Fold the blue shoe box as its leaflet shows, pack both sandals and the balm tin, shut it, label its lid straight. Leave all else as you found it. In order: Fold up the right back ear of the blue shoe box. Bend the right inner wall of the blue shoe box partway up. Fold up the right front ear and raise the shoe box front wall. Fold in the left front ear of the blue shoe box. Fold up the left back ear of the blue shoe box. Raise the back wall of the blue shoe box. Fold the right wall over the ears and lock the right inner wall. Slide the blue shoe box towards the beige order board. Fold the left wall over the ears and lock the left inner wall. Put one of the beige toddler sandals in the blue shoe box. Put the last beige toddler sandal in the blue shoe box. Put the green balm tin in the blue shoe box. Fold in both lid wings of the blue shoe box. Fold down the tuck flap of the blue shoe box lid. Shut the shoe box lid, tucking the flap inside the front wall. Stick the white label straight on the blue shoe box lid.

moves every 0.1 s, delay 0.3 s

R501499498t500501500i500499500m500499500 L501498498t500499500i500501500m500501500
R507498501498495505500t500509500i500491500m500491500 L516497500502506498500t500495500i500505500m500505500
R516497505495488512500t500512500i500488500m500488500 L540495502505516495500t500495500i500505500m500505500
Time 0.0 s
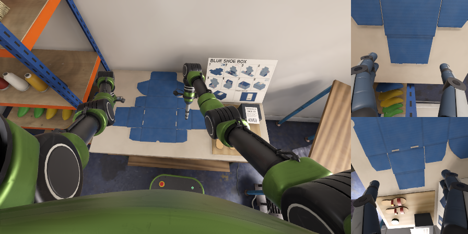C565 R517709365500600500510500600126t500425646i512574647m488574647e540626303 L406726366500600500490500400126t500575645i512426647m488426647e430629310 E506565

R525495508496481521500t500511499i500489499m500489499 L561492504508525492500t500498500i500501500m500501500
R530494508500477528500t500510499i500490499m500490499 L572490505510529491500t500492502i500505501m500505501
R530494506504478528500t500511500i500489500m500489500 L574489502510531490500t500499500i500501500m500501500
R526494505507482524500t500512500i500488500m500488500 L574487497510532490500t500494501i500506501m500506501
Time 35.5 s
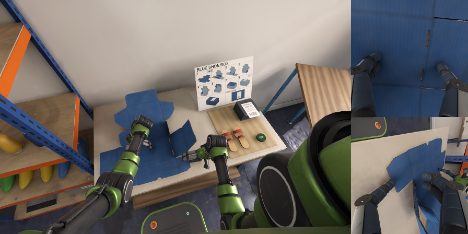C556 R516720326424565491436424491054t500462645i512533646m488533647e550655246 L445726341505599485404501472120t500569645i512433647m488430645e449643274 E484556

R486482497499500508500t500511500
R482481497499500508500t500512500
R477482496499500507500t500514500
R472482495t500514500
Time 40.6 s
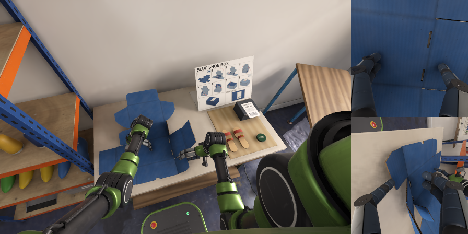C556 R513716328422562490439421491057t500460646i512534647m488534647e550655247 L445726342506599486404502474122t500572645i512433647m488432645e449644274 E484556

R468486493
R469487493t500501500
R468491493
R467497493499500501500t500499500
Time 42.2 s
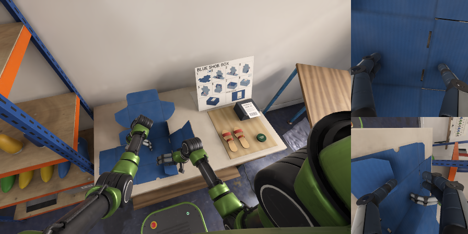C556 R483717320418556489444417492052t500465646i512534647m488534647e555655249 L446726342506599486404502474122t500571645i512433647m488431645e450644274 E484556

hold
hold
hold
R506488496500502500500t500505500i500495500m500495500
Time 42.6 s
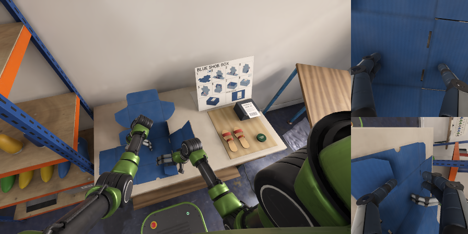C556 R482718320418556489444417492052t500465646i512534647m488534647e555655249 L446726342506599486404502474122t500571645i512433647m488431645e450644274 E484556

R513476493500503500500
R522468495500503500500t500505500i500495500m500495500
R528469501t500505500i500494500m500495500
R533476508t500505500i500494500m500494500
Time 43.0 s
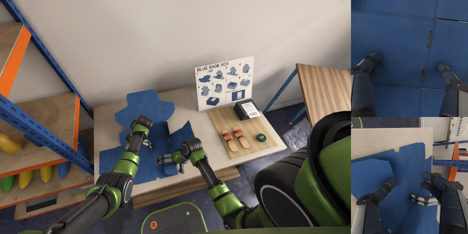C556 R483717319418556489444417493051t500465646i512534647m488534647e556655248 L446726342506599486404502474122t500571645i512433647m488431645e450643274 E484556

R534484509501500499500t500505500i500494500m500494500
R527495506507501495500t500505500i500494500m500494500
R517505501514502491500t500505500i500494500m500494500
R509511497520503487500t500505500i500494500m500494500
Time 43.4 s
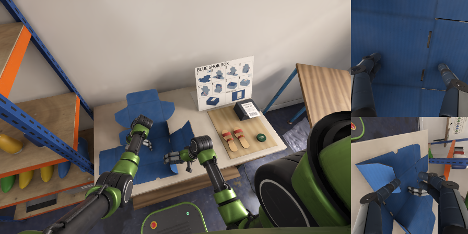C556 R493706319418556492444417494036t500473646i512526647m488526647e556654242 L445726342506599486404502474122t500571645i512433647m488431645e450643274 E484556

R505513496522503486500t500505500i500494500m500494500
R505514495522503485500t500503501i500494500m500494500
R505515495522503486500t500501502i500494500m500494500
R506517494522503485500t500499503i500494500m500494500
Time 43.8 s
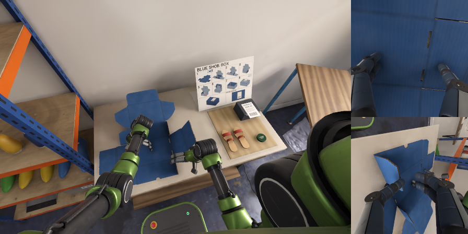C556 R499706320422563501438423485020t500482645i512520647m488520647e558653235 L446726342506599486404502474122t500571645i512433647m488431645e450643274 E484556

R506517494522502485500t500498504i500494500m500494500
R504514496523502486500t500502501i500494499m500494499
R504513496523502486500t500505500i500494500m500494500
R504515495522503486500t500502499i500498499m500497499
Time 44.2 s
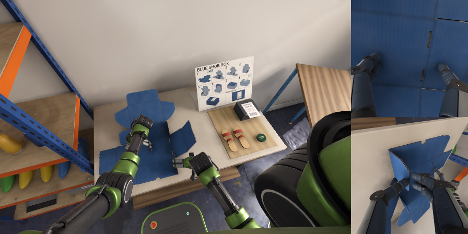C556 R502712319436573524424444468005t500489645i512512647m488512647e569649228 L446726342506599486404502474122t500571645i512433647m488431645e450643274 E484556

R504514496521503487500t500506497i500495497m500494497
R503511498515502491500t500510494i500491495m500491495
R501506500508501495500t500512494i500489495m500491496
R500501502500500497500t500511495
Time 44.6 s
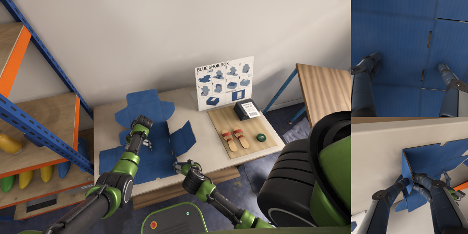C556 R504716317449573546415468458000t500492646i512509647m488509647e582646233 L445726342506599486404502474122t500571645i512433647m488431645e450643274 E484556

R499498504496500497500t500510496i500488495m500493497
R497494508492501497500
R495490512490502496500
R493487517488502495500
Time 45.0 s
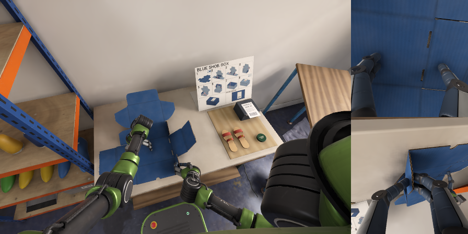C556 R505717317454571553413477456000t500493644i512509646m488507646e586647239 L445726342506599486404502474122t500571645i512433647m488431645e450643274 E484556

R492486521487501494500
R490486525485501494500
R489487528484501494500
R488489530484502493500
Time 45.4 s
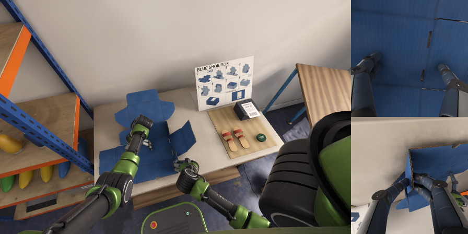C556 R504714321459579545411477460000t500493645i512509646m488507646e580649238 L445726342506599486404502473122t500571645i512433647m488431645e450643274 E484556

R488493531484502493500
R488496532483501493500
R489500532483501493500
R489504531483501493500m500491496
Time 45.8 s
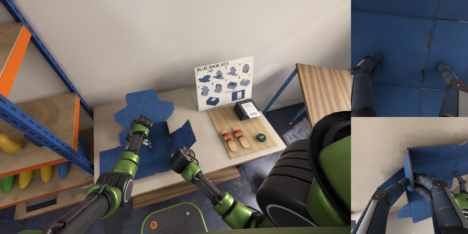C556 R501710328466589531409477466000t500493645i512509646m488508646e566653244 L445726342506599486404501472122t500571645i512433647m488431645e450643275 E484556

R489507529484501493500
R490510526485500493500
R491511524487500494500
R493512519491500496500t500509496i500490496m500489495
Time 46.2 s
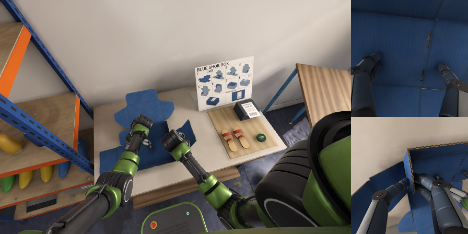C556 R498710337474596513407479471000t500494644i512508646m488509647e552656257 L446726342506599486404501472122t500571645i512433647m488431645e450643274 E484556

R495511515
R497507509
R498504505
hold
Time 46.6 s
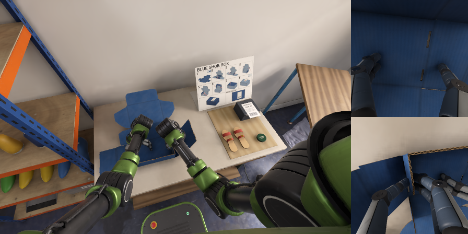C556 R495713343481598500405481474000t500494644i512508646m488509647e541655271 L446726342506599486404501472122t500570645i512433647m488430645e450643274 E484556

hold
R498504505498500500500t500511494i500489495m500487493 L500504494
R498506507496500500500t500519489i500483492m500481489 L500495494
R497508509495500499500t500520489i500482492m500479489 L500494494
R498507507495500499500i500482492 L500494496
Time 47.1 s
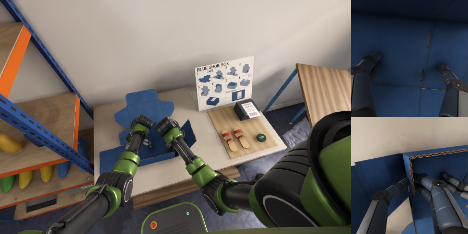C556 R495715345481598498405482474000t500494644i512508646m488509647e540655273 L446726342506599486404501472122t500570645i512433647m488430645e450643274 E484556

R501506502m500479489 L502496496i500499500
R505506499 L506498496
R508506497 L508500497
R508506497 L507500498
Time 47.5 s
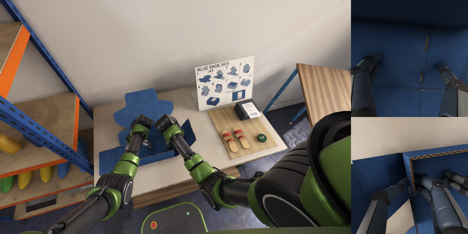C556 R494716347482598493405481475000t500495643i512508645m488509647e538653275 L446725339505599484404500472119t500569646i512433647m488432646e451644271 E484556

hold
Rt500517491i500481491
hold
R501499499500500500500
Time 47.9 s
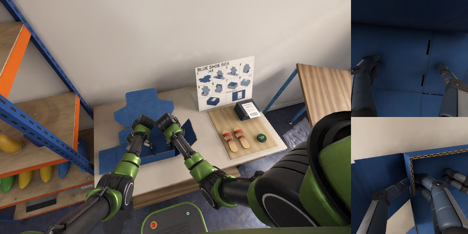C556 R496716347482598493405481475000t500495643i512508646m488509647e538653276 L448725339505598483404500472120t500569646i512431647m488432647e451644271 E484556

hold
R500500500
hold
hold
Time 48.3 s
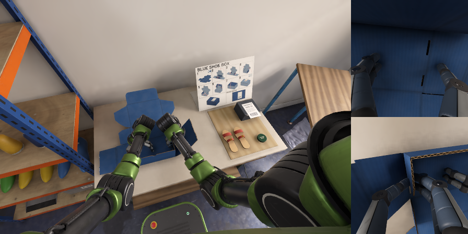C556 R496715347482598492405481475000t500495643i512508646m488509646e539654276 L448725339505598483404500472120t500569646i512431647m488432647e451644271 E484556

R506505495 L504500497
R512508491499500500500 L509500495
R520508488 L516500492
R524508487 L520500491
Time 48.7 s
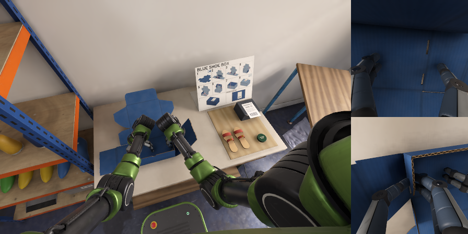C556 R496715347482598493405481475000t500495643i512508646m488509646e538653276 L448725338505598483404500472120t500569646i512431647m488432647e451644271 E484556

R525507488i500480490m500478488 L522500491500499500500
R524507489 L521500492
R520507491500499499500t500519488i500481491m500481490 L517500494
R515507493 L512500495
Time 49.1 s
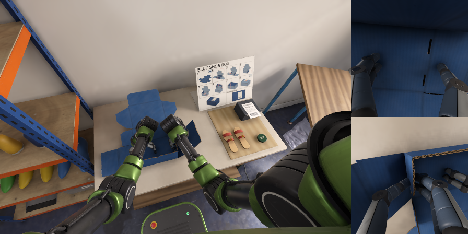C556 R502716345482598492405480475000t500495643i512509646m488509646e541654273 L454725336505599483404500472120t500569646i512431647m488432647e453645269 E484556

R509509495 L507500497
R506510496 L503499498
R504511496t500517490i500479490 L501492499
R504512496 L499483499t500501500
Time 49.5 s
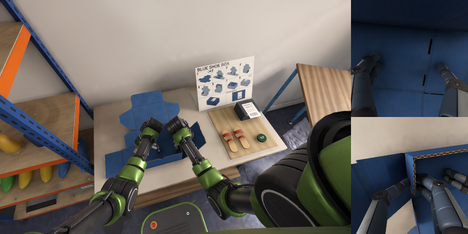C556 R507716343482598493405481474000t500496642i512510646m488510646e544655269 L459725335505599483404500471120t500569646i512431647m488432647e455646268 E484556

L490470497502503499500
L482462495504505498500
L482469495504504498500t500499500
Lt500499500
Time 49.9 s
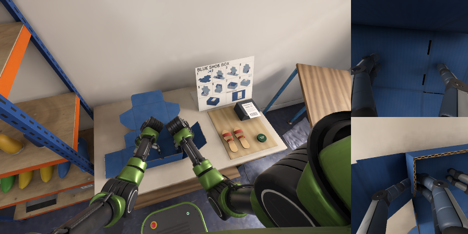C556 R507717344482598493405481474000t500497642i512510646m488510646e545655269 L459721335505599484404500471120t500569646i512431647m488432647e455646268 E484556

L497495499501501500500
hold
hold
L486487491507494490500t500496500i500504500m500504500
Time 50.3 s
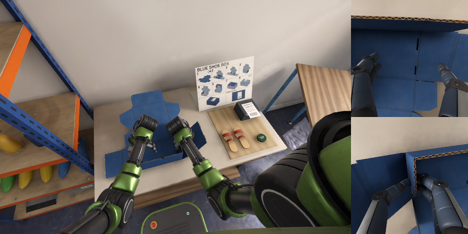C556 R507717344482598493405481474000t500497641i512510646m488510646e545655269 L454712334506599487403503475120t500569646i512431647m488432647e452649261 E484556

L471476480514489480500t500489500i500511500m500512500
L458470467519485472500t500489500i500511500m500512500
L458474459520486470500t500489500i500511500m500511500
L463488449518490468500t500490500i500511500m500510500
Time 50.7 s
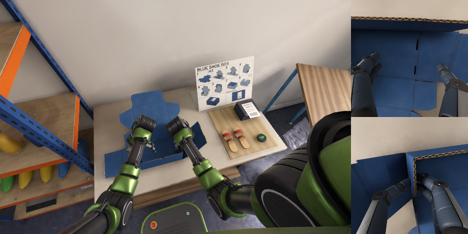C556 R507717343482598493405480474000t500497641i512510646m488510646e544655269 L452710332512599491404509473115t500566646i512434647m488435647e451650259 E484556

L471502442517493466500t500496500i500504500m500505500
L482515445516496465500t500496500i500504500m500504500
L494521457515498467500i500501500
L516517480511499476500t500490500i500508500m500508500
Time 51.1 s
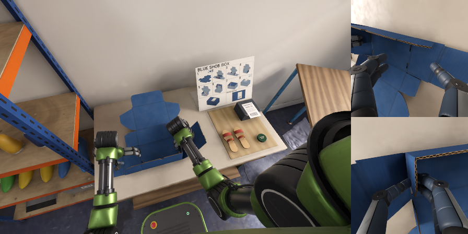C556 R508717344482598493405481474000t500498641i512510646m488510646e545655269 L440703318545587517419549466086t500552646i512448647m488449647e445656234 E484556

L533511500506500487500t500498500i500501500m500502500
L531504517502500495500t500490499i500508500m500508500
L517502525t500503500i500499500m500497500
L505500531501500499500t500504500
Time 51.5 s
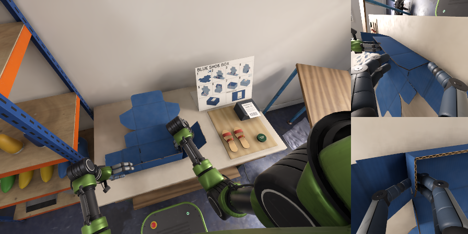C556 R507717344482598493405481474000t500498641i512510646m488511646e545655270 L439708306572562532443578475076t500546646i512453647m488454647e450655218 E484556

L502500534501500499500t500506500
L506500533501500498500t500503500
L511501530t500501500
L517501525
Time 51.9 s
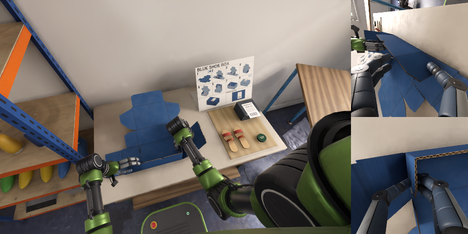C556 R507717344482598493405481474000t500498641i512511646m488511646e545655269 L445709314574560532445580476078t500548646i512453647m488453647e448656220 E484556

L522501521501500499500
L526501516
L528500511
L529500505
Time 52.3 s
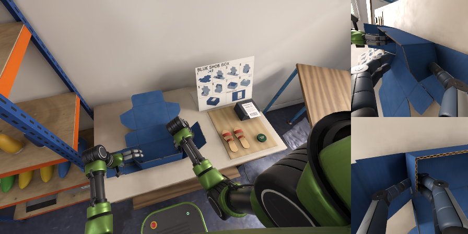C556 R507717344482598493405481474000t500498641i512511646m488510646e545655269 L449709324575558532447581477081t500550646i512452647m488452647e445656228 E484556

L530500499t500498500
L530500495500500499500t500493500
L528500493t500491501
L520499490t500493500
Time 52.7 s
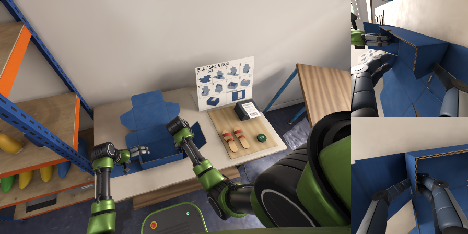C556 R508717344482598493405481474000t500497641i512510646m488510646e545655269 L457709327574558533446581477087t500556645i512452647m488452647e445656230 E484556

L514499490
L509500492t500496500
L504500496
L497500503
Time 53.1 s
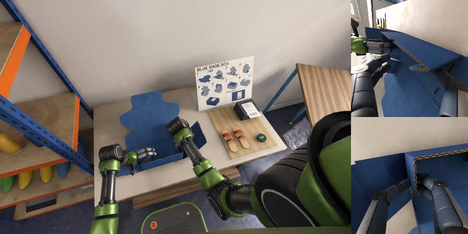C556 R507717344482598493405481474000t500497641i512510646m488510646e544655269 L465709325575558533447582477079t500549645i512452647m488452647e445656227 E484556

L489500508
L477500512t500499501
L467500511t500500501
L458500504
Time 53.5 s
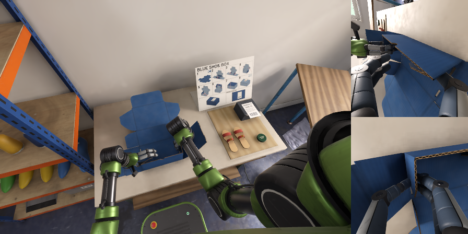C556 R508717344482598493405481474000t500497641i512510646m488510646e545655269 L466709325575557533447582477077t500547645i512452647m488452647e445656225 E484556

L455500495t500501500
L466500492t500502500
hold
hold
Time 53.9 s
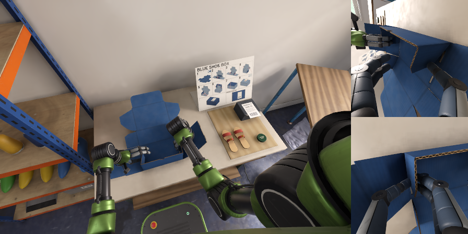C556 R508717344482598493405481474000t500497641i512510646m488510646e545655269 L454709327575557533448582477077t500547646i512452647m488452647e444656230 E484556

hold
hold
L479500510500496501500t500497500i500504500m500505500
L458500521499492501500
L445502535499491502500t500497500i500504500m500505500
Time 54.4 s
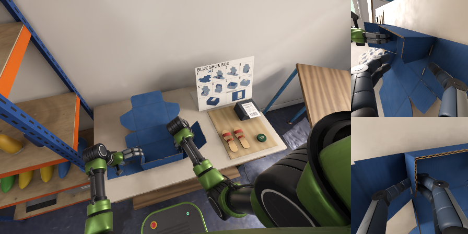C556 R508717344482598493405481474000t500497641i512510646m488510646e545655269 L448710325575557533447582477079t500548646i512452647m488452647e444656230 E484556

L448506544499492502500t500496500i500504500m500505500
L458511554499494502500i500504500m500505500
L467515560499495502500t500496500i500504500
L475517563t500498500i500501500m500502500
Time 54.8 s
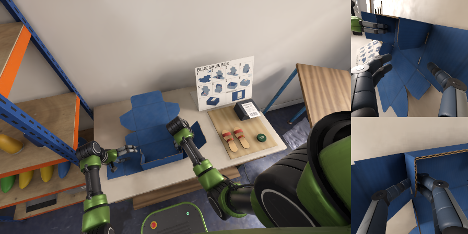C556 R507717344482598493405481474000t500497641i512510646m488510646e545655269 L437710331572558537448581473073t500546646i512456647m488456647e441655237 E484556

L484517561500497502500t500491498i500507499m500507499
L504512550t500498499i500502499m500502499
L524507535m500499500
L529503519i500498500
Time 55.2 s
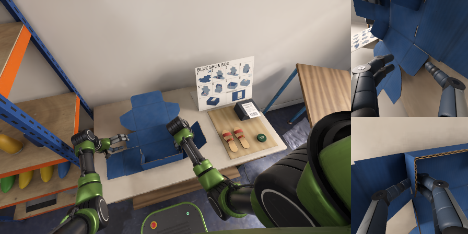C556 R508717344482598493405481474000t500497641i512510646m488510646e545655269 L424714350569559541449580469065t500542646i512460647m488461647e431650257 E484556

L521499506
L512492490500501500500
L509483475500503499500
L513478465500505499500
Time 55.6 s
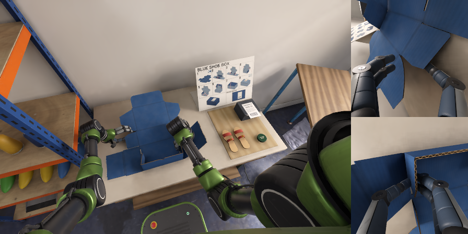C556 R508717343482598493405481474000t500497641i512510646m488510646e545655268 L428718364568560542449580469060t500539645i512462646m488462646e429644269 E484556

L519478461501506498500
L525482468501506498500
L527486477501505498500t500500501
L528490487500505498500
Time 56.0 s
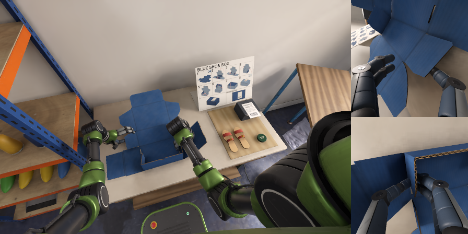C556 R508717343482598493405481474000t500497641i512510646m488510646e545655268 L431713358569560540448580470062t500540645i512461646m488461646e432648262 E484556

L529493494500505498500
L530496502
L529500508t500499500
L527505512
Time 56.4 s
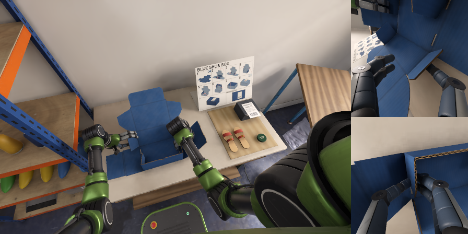C556 R508717344482598493405481474000t500497641i512510646m488510646e545655269 L440708349572558536448581474062t500541646i512461646m488461646e436652253 E484556

L525509514
L521512513
L518514512
L513514509
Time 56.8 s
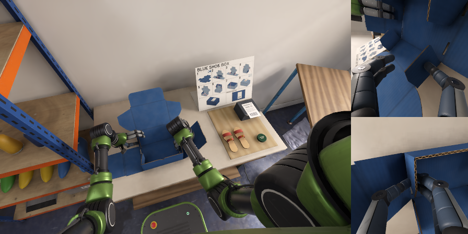C556 R508717344482598493405481474000t500497641i512510646m488510646e545655269 L449708351574558534448582476062t500540646i512461646m488461646e438652253 E484556

L510512506
L506507503t500499499
hold
L501501500
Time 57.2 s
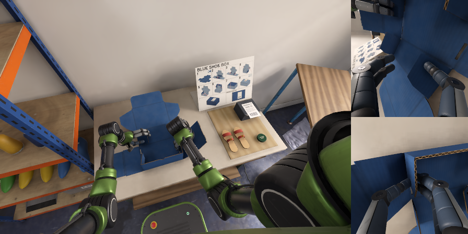C556 R508717344482598493405481474000t500497641i512510646m488510646e545655269 L455712355574557534448582476062t500540646i512461646m488461646e439651257 E484556

Lt500501500
hold
hold
hold
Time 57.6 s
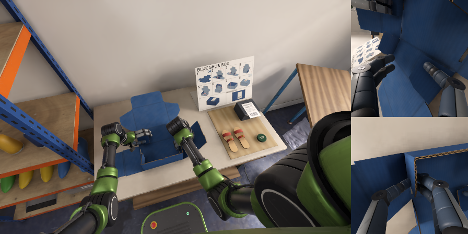C556 R508717344482598493405481474000t500497641i512510646m488510646e545655269 L457714356574557534448582476060t500539645i512461646m488461646e439650258 E484556

Lt500502501
L497495498
L492489495
L484483489t500502500
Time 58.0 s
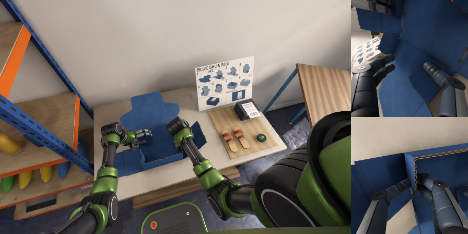C556 R508717344482598493405481474000t500497641i512510646m488510646e545655269 L457714356574557534448582476060t500539645i512461646m488461646e439650258 E484556

L476481484
L465485481
L459490481499499499500
L465488488493491494500t500499500
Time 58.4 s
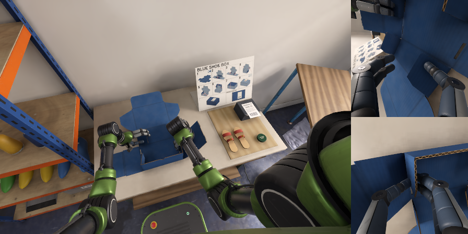C556 R508717344482598493405481474000t500497641i512510646m488510646e545655269 L453710354574557534448582476062t500541646i512461646m488461646e439651256 E484556

L476484495486483489500
L485478501481476485500
L489477503478474483500
L490477504478474483500
